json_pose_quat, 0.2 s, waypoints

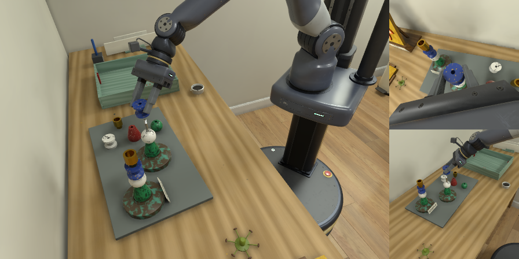R 614 -285 222, 72 4 -69, 5 -100 0, 41. Base. Camera 982 221 663, -57 -49 -66, -61 79 -6
{"arm": {"position": [0.614, -0.285, 0.222], "rotation": [0.012, -0.920, -0.023, -0.391], "gripper": 0.041}, "base": [0.000, 0.000, 0.000]}

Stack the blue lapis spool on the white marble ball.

{"arm": {"position": [0.617, -0.279, 0.211], "rotation": [0.014, -0.922, -0.025, -0.387], "gripper": 0.030}}
